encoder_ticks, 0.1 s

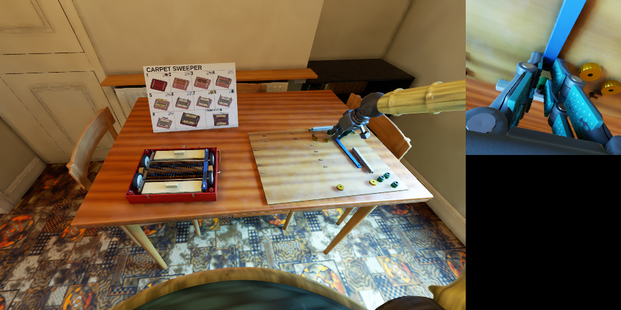R joints 145 57 5 100 -76 -30 21, 763 -591 810, 44 1 -90, -2 100 0, 13. Torso joints 519. Base. Head -8 44. Camera 131 -13 1371, 71 -10 -70, -15 -99 0
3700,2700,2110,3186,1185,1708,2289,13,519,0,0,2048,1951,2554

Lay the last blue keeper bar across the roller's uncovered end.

3700,2728,2139,3186,1158,1677,2296,0,520,0,0,2048,1951,2554
